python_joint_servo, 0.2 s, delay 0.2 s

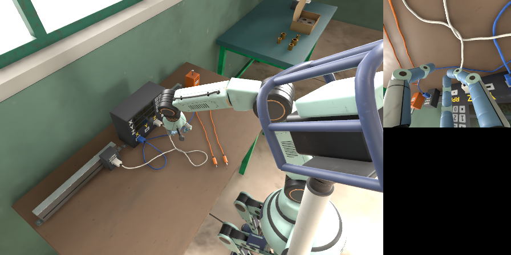R joints -12 13 92 -23 61 -2, 512 25 88, 13 -28 -95, 91 41 0, 19, tips 0 -35 146, 7 4 146, -8 4 147. Torso joints 101. Base. Camera 92 557 885, 35 -55 -76, -84 -55 1
arm.servo_j([-0.209, 0.224, 1.598, -0.410, 1.065, -0.029])
arm.gripper.move(0.019)
arm.move_thumb(0.000, -0.035, 0.146)
arm.move_index(0.007, 0.004, 0.146)
arm.move_middle(-0.008, 0.004, 0.147)
torso.move(0.101)
base.move(0.000, 0.000, 0.000)

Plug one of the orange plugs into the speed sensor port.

arm.servo_j([-0.195, 0.219, 1.594, -0.345, 1.153, 0.226])
arm.gripper.move(0.018)
arm.move_middle(-0.007, 0.004, 0.146)
